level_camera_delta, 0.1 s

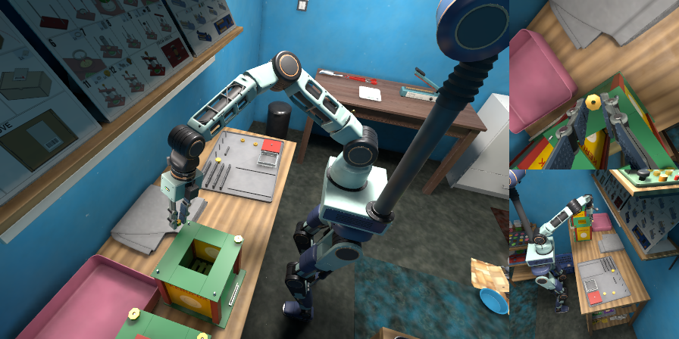R -186 664 470, -18 98 -11, 63 20 75, 22. Base. Camera 928, 5 68 73, 100 -7 0

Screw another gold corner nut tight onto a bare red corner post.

R495502461507451507487
